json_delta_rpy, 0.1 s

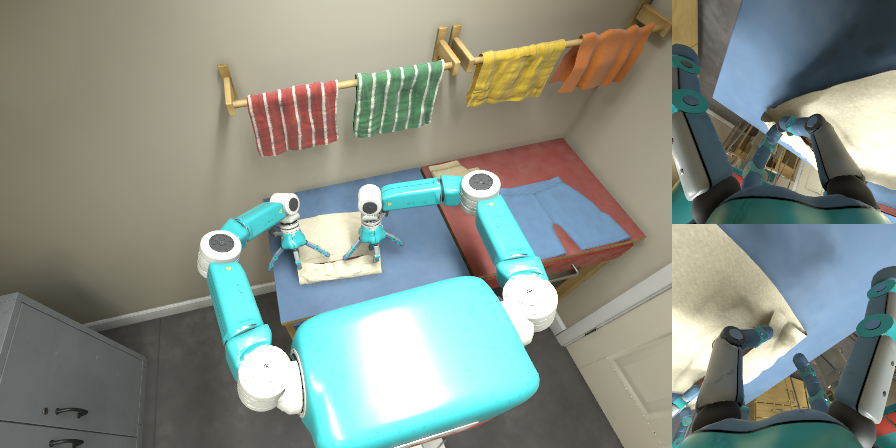R 399 -66 856, -27 0 -96, -96 4 27, 36, tips 0 -25 123, 96 0 109, 0 24 123, -92 0 112. L 435 172 832, -56 1 -83, 83 -3 -56, 0, tips 0 3 120, 95 0 109, 0 -10 119, -97 0 107. Base. Camera -126 147 1868, 55 -10 -83, -25 -97 -5

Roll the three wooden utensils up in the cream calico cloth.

{"right": {"grip": 0.29}, "left": {"thumb": {"thumb_x": 0.0, "thumb_y": 8.3, "thumb_z": 4.4}, "index": {"index_x": -3.0, "index_y": 0.0, "index_z": 2.9}, "middle": {"middle_x": 0.0, "middle_y": -14.3, "middle_z": 8.2}}}
